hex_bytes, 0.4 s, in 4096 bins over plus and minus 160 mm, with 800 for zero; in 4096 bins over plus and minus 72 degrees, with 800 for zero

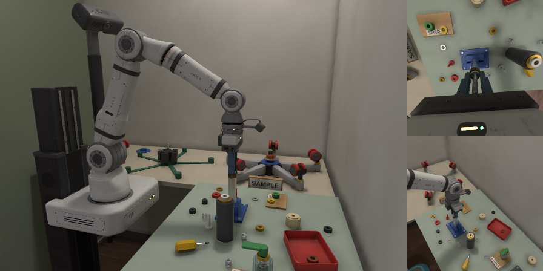R 90 305 864, -1 100 0, -31 0 -95, 22. Camera 465, 0 22 98, 100 1 0

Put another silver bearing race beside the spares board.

8117F54FE800800800FFF
